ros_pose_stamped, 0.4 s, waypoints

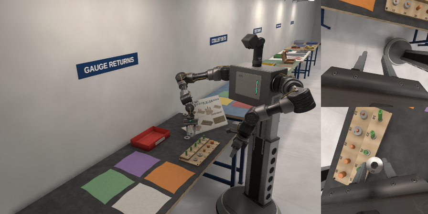R 439 -261 125, 20 32 -93, 84 -54 0, 44. L 503 233 213, 12 -32 -94, -94 -35 0, 42. Base. Camera 1478 1082 985, -47 -81 -34, -86 51 -5
right_pose: {position: {x: 0.4394, y: -0.2613, z: 0.1246}, orientation: {x: -0.861, y: -0.470, z: -0.168, w: 0.093}}
right_gripper: {position: 0.0444}
left_pose: {position: {x: 0.5025, y: 0.2325, z: 0.2130}, orientation: {x: 0.808, y: -0.563, z: 0.141, w: 0.099}}
left_gripper: {position: 0.0422}
base: {forward: 0.0000, left: 0.0000, turn_left: 0.000}

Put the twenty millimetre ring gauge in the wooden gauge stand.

right_pose: {position: {x: 0.4068, y: -0.1392, z: 0.0941}, orientation: {x: -0.816, y: -0.545, z: -0.158, w: 0.108}}
right_gripper: {position: 0.0366}
left_pose: {position: {x: 0.5024, y: 0.2327, z: 0.2128}, orientation: {x: 0.808, y: -0.563, z: 0.141, w: 0.099}}
base: {forward: 0.0000, left: 0.0000, turn_left: -0.001}
